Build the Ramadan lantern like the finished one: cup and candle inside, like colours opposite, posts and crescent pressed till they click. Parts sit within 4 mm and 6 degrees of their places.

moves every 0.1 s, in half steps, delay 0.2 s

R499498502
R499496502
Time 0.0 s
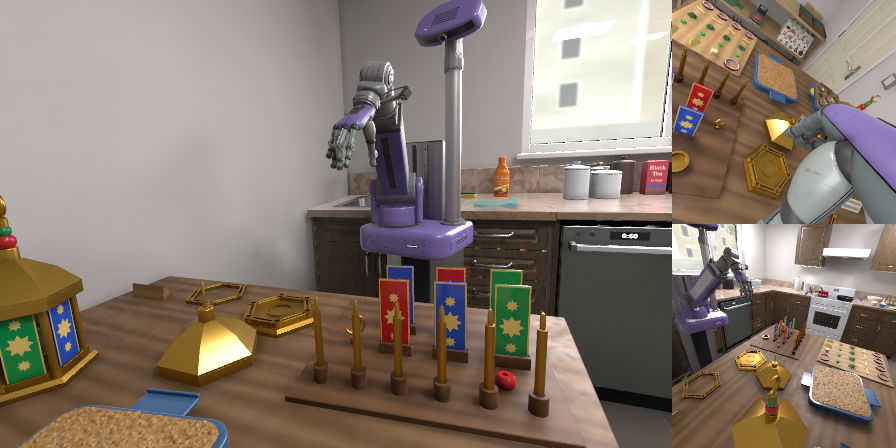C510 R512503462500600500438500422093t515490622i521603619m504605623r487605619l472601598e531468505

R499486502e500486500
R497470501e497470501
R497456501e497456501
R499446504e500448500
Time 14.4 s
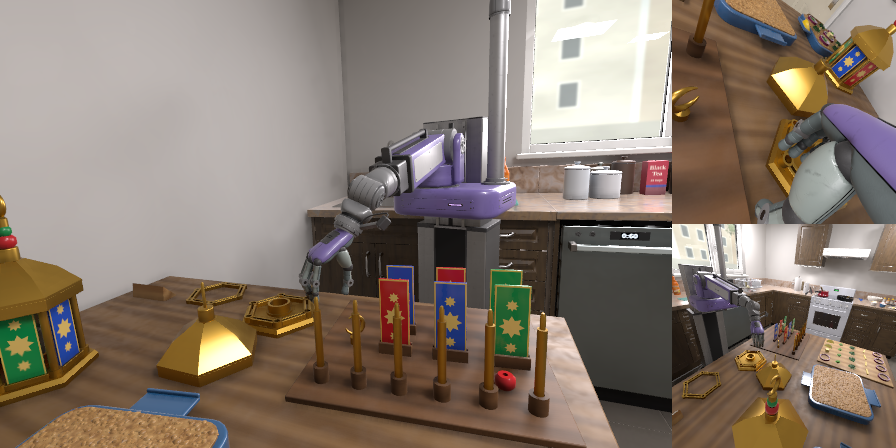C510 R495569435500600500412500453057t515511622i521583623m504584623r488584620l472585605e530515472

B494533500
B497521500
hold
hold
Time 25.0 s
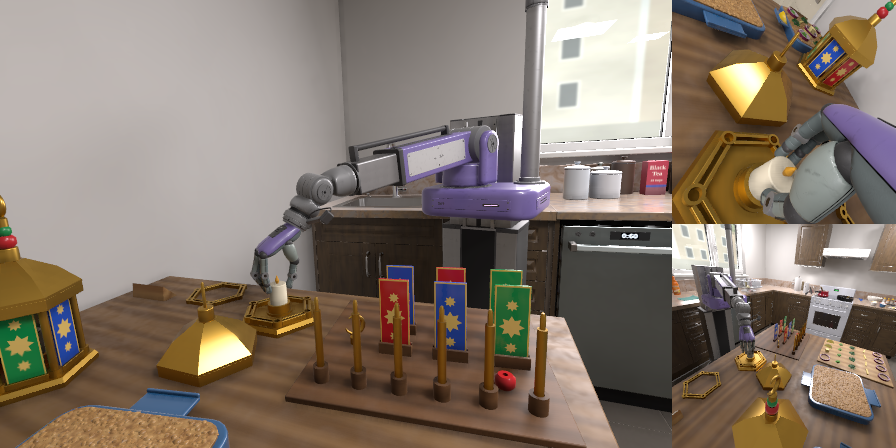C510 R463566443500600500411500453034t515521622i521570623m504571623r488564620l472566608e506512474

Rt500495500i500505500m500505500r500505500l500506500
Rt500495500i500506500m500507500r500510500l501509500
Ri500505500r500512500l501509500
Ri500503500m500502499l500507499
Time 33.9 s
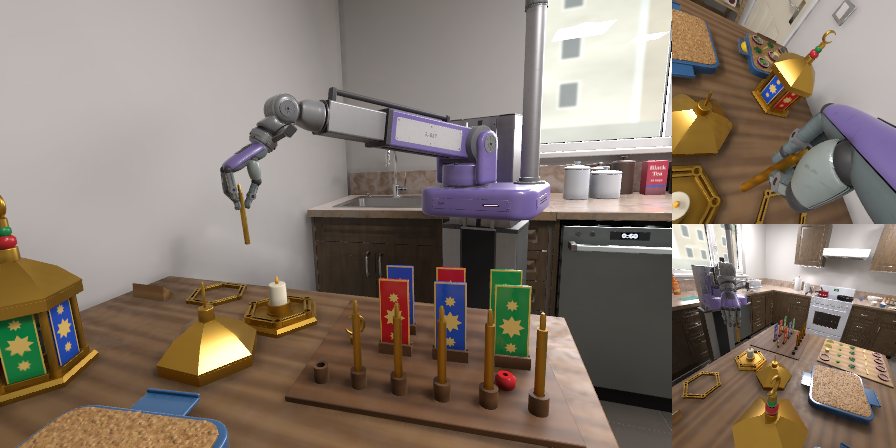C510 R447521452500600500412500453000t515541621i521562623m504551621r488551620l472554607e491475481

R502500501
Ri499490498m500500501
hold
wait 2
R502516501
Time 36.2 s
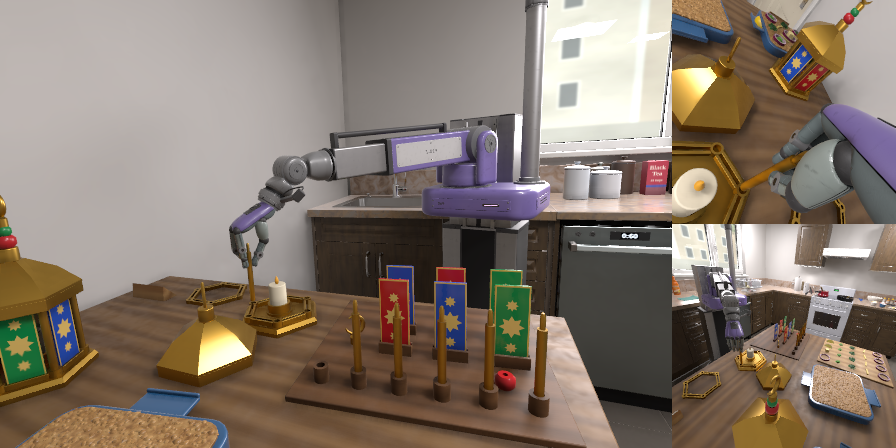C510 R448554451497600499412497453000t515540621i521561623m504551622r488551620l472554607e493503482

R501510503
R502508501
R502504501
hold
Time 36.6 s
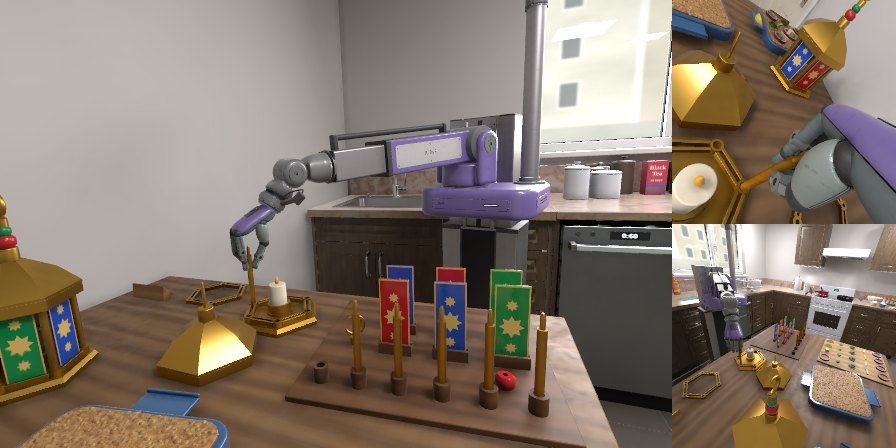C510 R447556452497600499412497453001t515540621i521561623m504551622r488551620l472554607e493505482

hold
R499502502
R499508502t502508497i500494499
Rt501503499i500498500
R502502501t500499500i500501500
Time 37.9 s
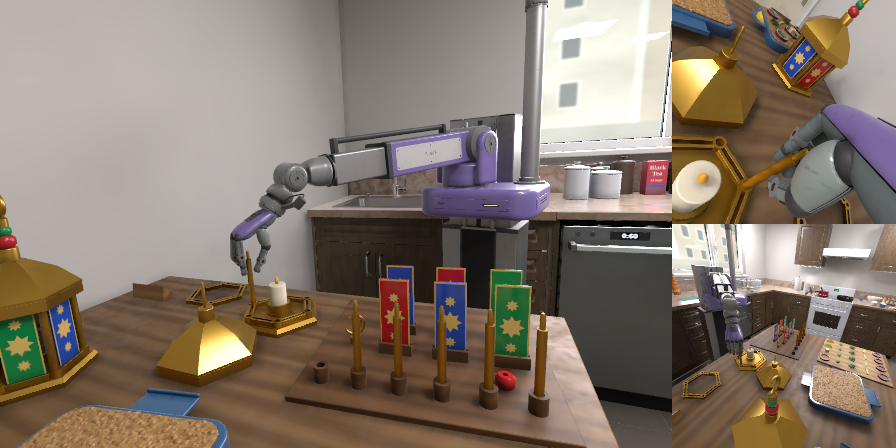C510 R447558452497600499412497453014t515534622i521568623m504559622r488558620l472560608e493507482

Ri500498500m500502500l500505500
R500502500i500497500l500505500
R499516497i500497500
R496532494
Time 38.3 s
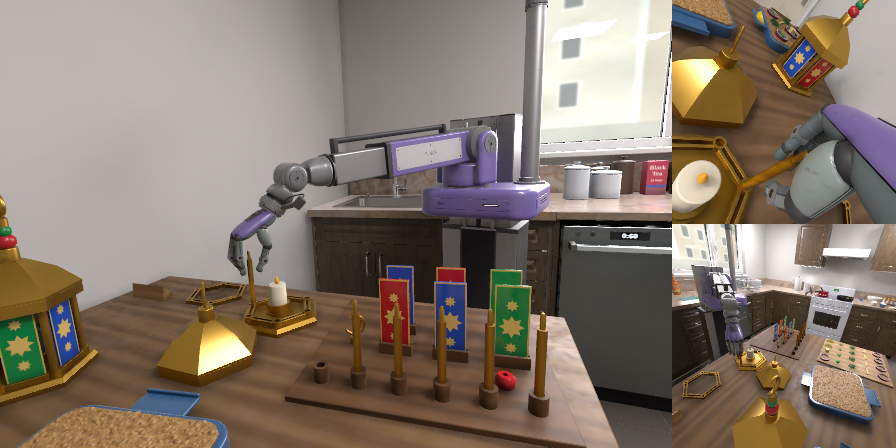C510 R447558452497600499412497453022t515530622i521568623m504565623r488566620l472568608e493507482

R496544494
R499544497
R500536500
R501528503
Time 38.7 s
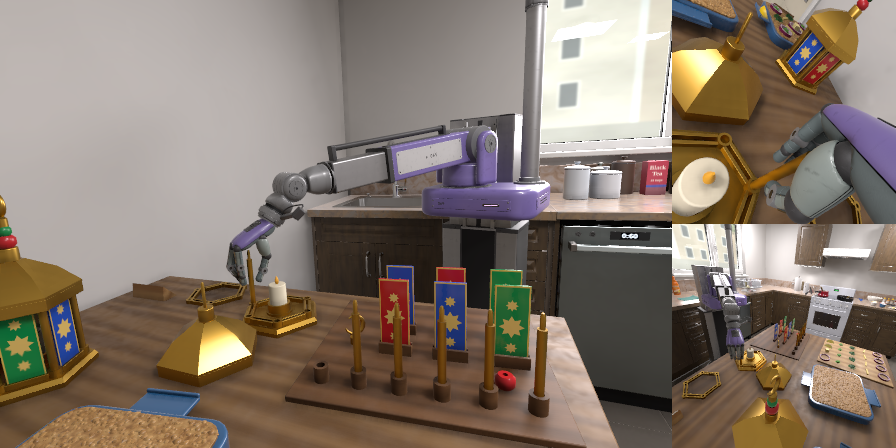C510 R447565451497600499412497453021t514530622i521566623m504566623r488566620l472570608e492511481

R501520503
R501524503
R501528503
R501532503
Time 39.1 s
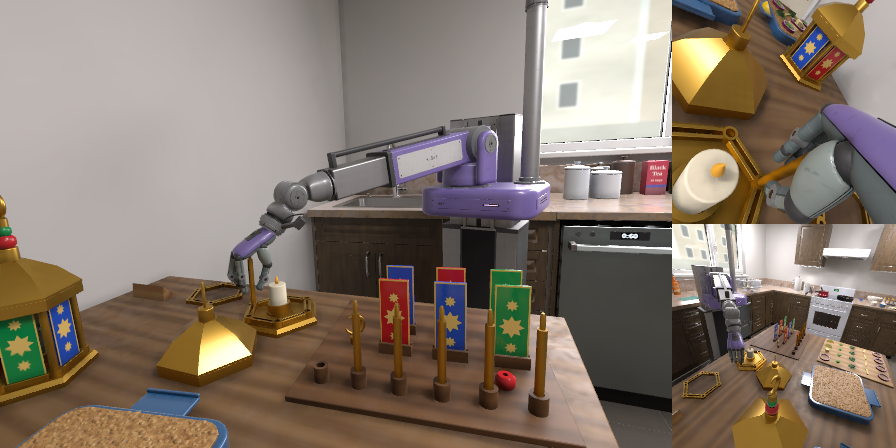C510 R447569451497600499412497453021t514530622i521566623m504566623r488566620l472570608e492516481

hold
hold
R501508503
R501480503
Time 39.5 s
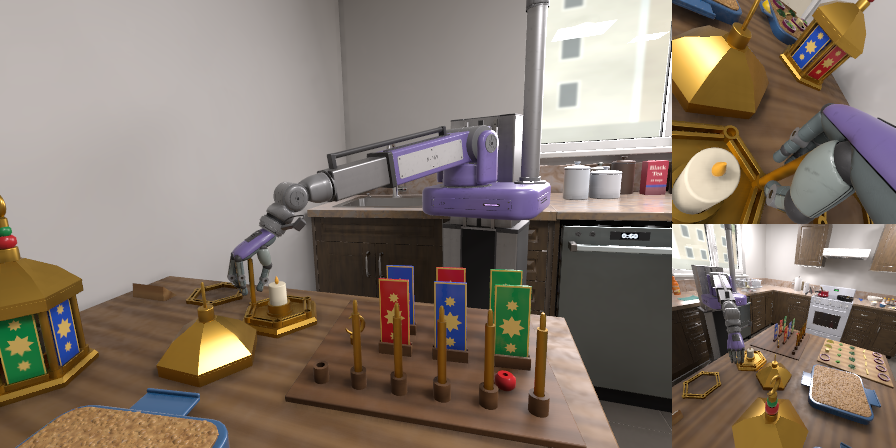C510 R447570451497600499412497453021t514530622i521566623m504566623r488566620l472570608e491517481

R499440502
R499400502
R501384503
R504390500
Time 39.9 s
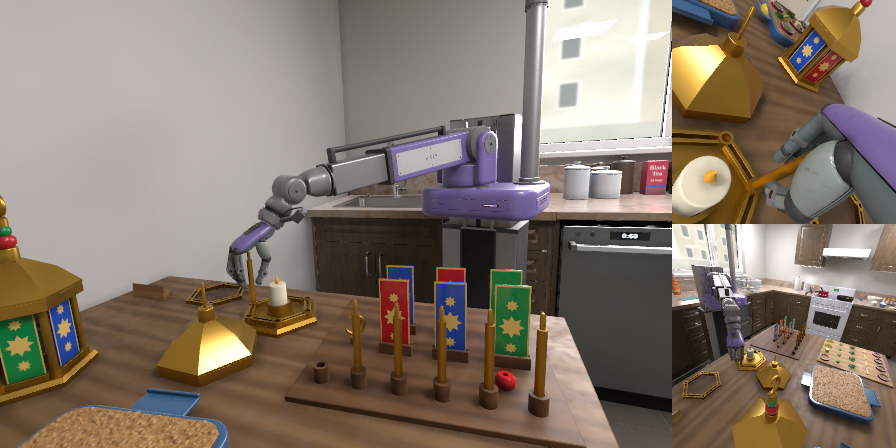C510 R446563451497600499412498453021t514530622i521566623m504566623r488566620l472570608e492513481

R511412489
R522432474
R541456447
R558470424
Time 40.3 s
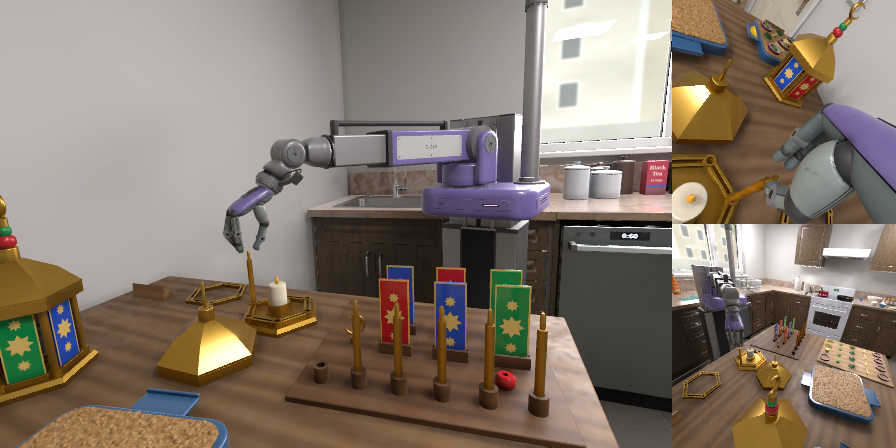C510 R448543450497600499412497453021t514530622i521566623m504566623r488566620l472570608e493495481

R573484408501500498500
R576488405
R575492402
R575494402501498498500
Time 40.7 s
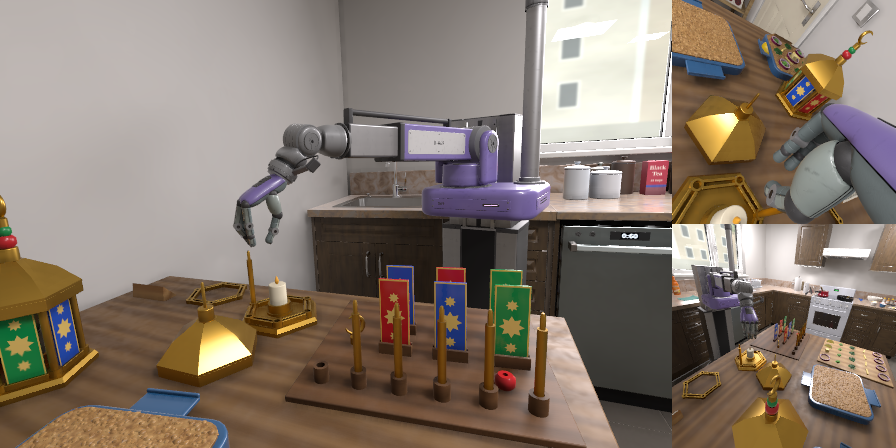C510 R459538435498600500412498453021t514530622i521566623m504566623r488566620l472570608e501490469

R575498402
R576500405
R576502405
R574504404
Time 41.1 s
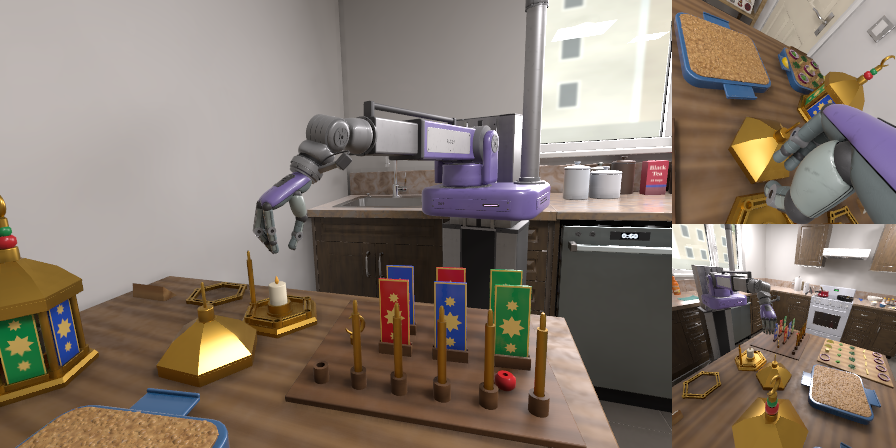C510 R474537415498600500412499453021t514530622i521566623m504566623r488566620l472570608e513489452

R574506404499498497500
R574506404
R573508406
R570512411
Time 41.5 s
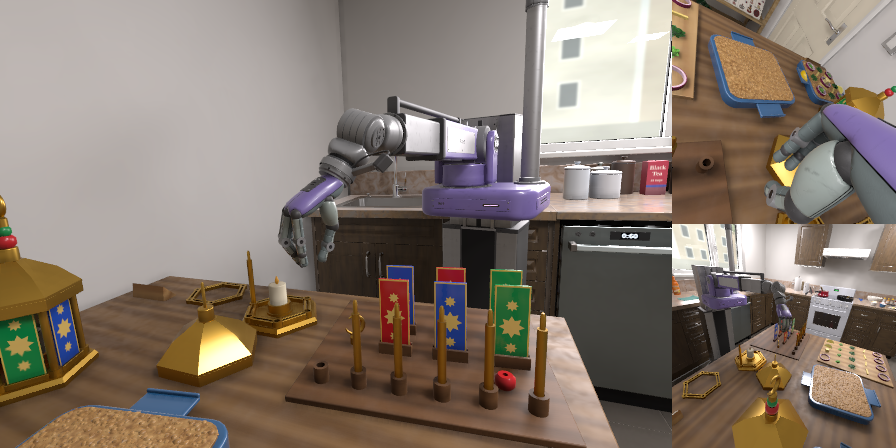C510 R489539396499600500412499452021t514530622i521566623m504566623r488566620l472570608e524489435

R556516429
R540516451
R522510476
R509504493
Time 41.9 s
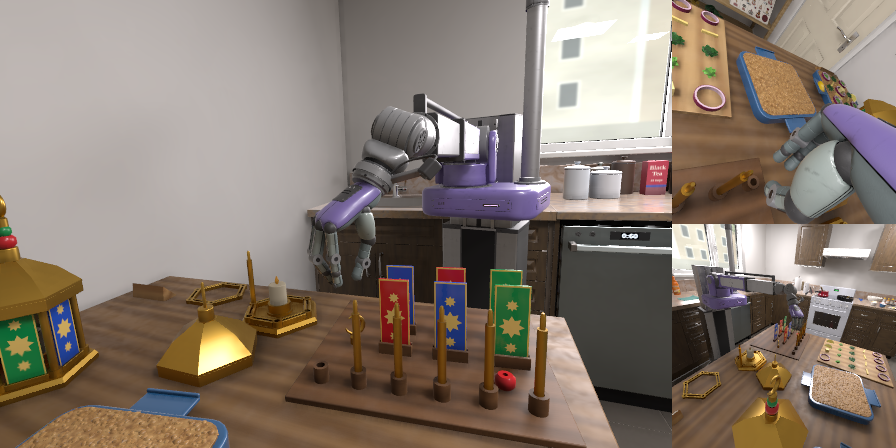C510 R501541379499600500412499452021t515530622i521566623m504566623r488566620l472570608e535491420

hold
hold
R499496504
hold
hold
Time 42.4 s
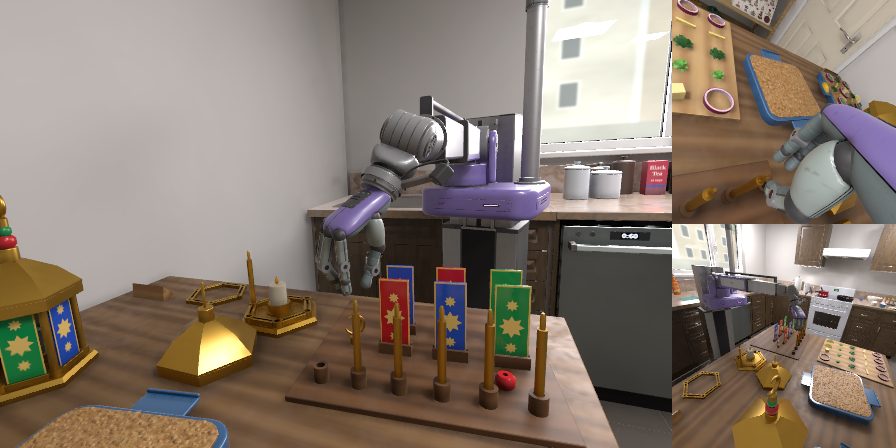C510 R503543377499600500412499452021t514530622i521566623m504566623r488566620l472570608e537493416

R498496506
R496496505
hold
hold
hold
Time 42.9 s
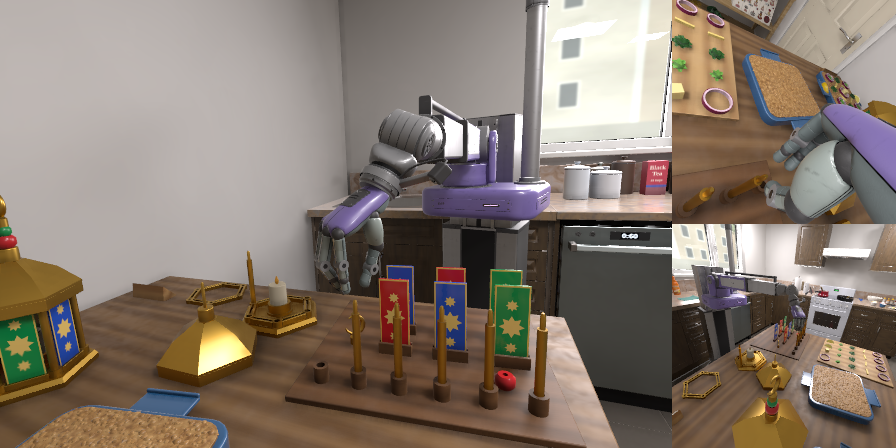C510 R503542377499600500412499452021t514530622i521566623m504566623r488566620l472570608e537493417

R501520503
R501546503
R499568502
R499574502
R499562504
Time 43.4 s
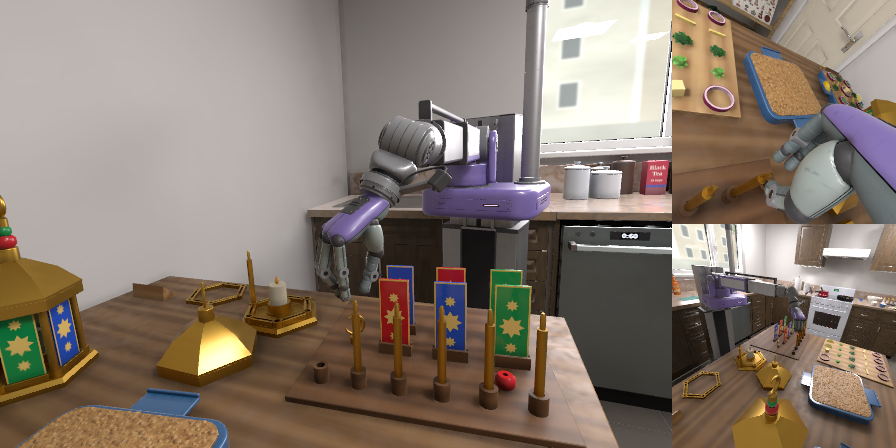C510 R503546377499600500412499452021t514530622i521566623m504566623r488566620l472570608e537496417

R500544504
R500520504
R501506503
hold
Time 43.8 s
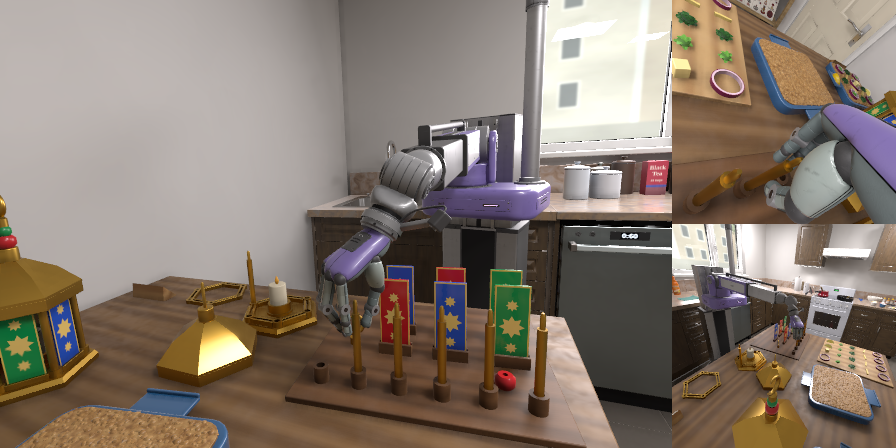C510 R503559377499600500412500452021t514530622i521566623m504566623r488566620l472570608e537507417

Rt501501500i500497500m500498500r500497500l500503500
Rt501504500i500494499m500495500r500494500l501500500
Rt500504500m500495500r500494500l500499500
Rt500504500i500496499m500495500r500494500l500499500
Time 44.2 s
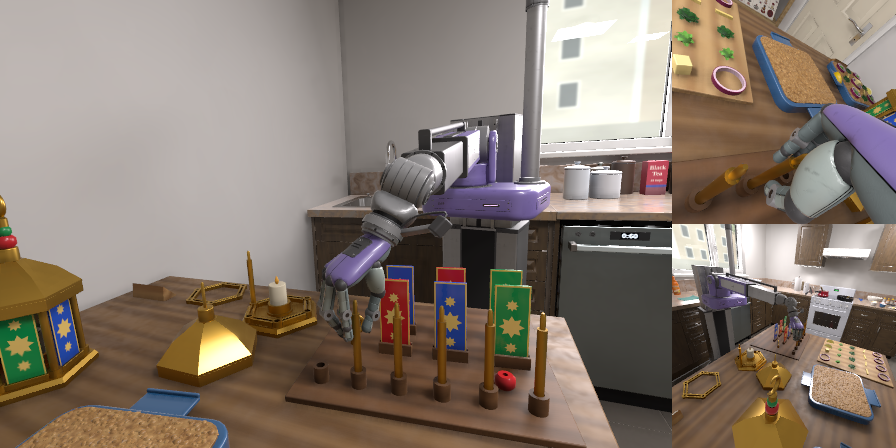C510 R503560377499600500412499452019t515530622i521564623m504565623r488564620l472572608e537508417

Rt500504500m500495500r500494500
Rm500495500r500494500l500499500
Rt500504500i500501500m500495500r500495500l500498500
Rt500499500i500505501m500495500
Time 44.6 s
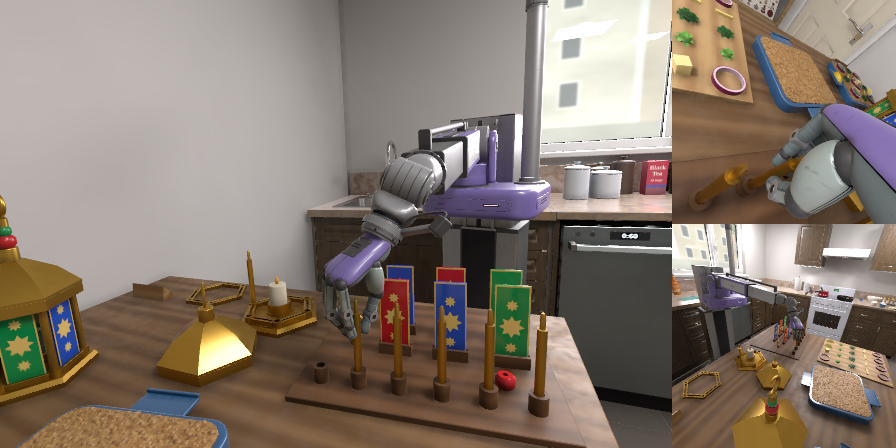C510 R503560377499600500412499452008t515535622i521559622m504558623r488556620l472570608e537508417

Rt500501499i500503500m500500499r500501500l500497500
Rt501507498i500498500m500499499l500494500
Rt500506499i500498500r500501500l500491500
Rt500498501i500502501m500500501r500498500l500496500
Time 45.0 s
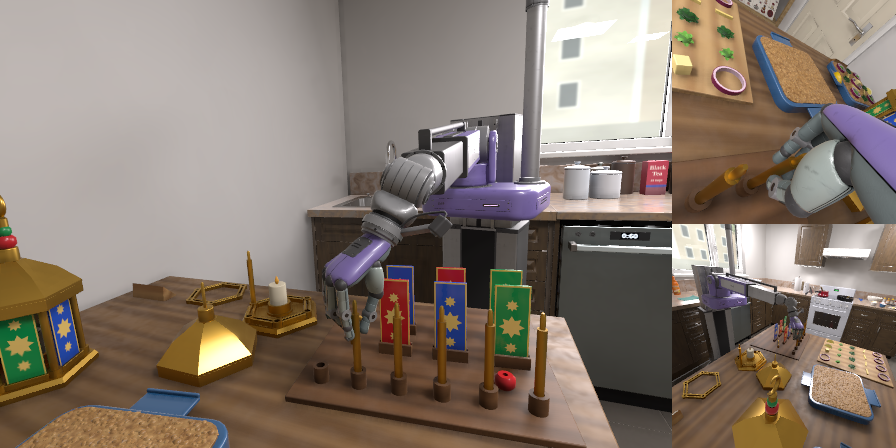C510 R503560377499600500412499452007t515536621i521563622m504554622r488553620l472567608e537508417

R499494502t500498501i500501500m500499501r500499500l500495500
R499480502t500503499i500498500m500500499l500495499
R499462504t501509497i500495499m500498499l500494499
R497444507t500505498i500497499m500500499
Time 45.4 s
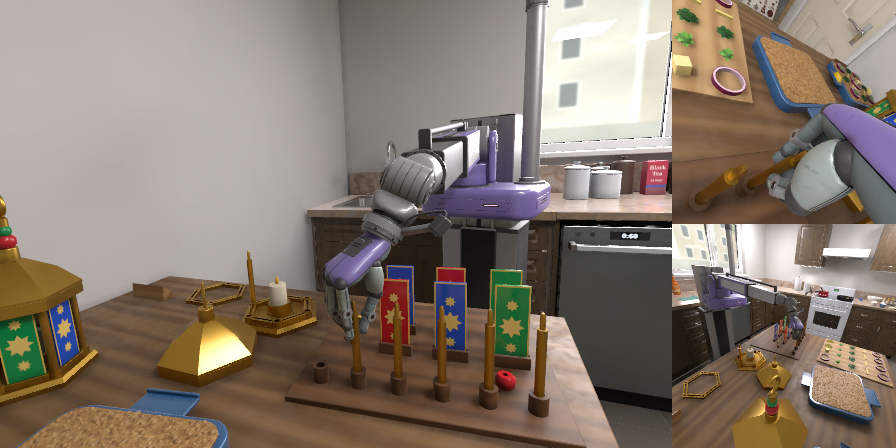C510 R503560377499600500412499452006t515537622i521563623m504553623r488553620l472560608e537508417

R494434515t500503499i500497499
R481432540
R469440567501500498500t501503499i499496499
R458446589t501505498i499495499m500499500
